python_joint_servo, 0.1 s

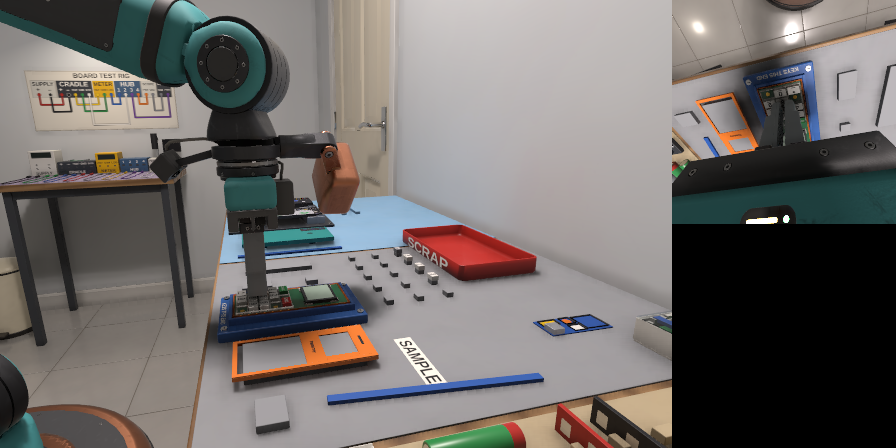R joints 15 -11 123 0 68 -21, 508 -117 45, 0 0 -100, -11 99 0, 5. Camera 547 -539 211, 12 96 -24, 99 -13 -2
arm.servo_j([0.255, -0.187, 2.138, -0.004, 1.186, -0.362])
arm.gripper.move(0.005)

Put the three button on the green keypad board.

arm.servo_j([0.205, -0.110, 2.060, -0.004, 1.191, -0.312])
arm.gripper.move(0.026)
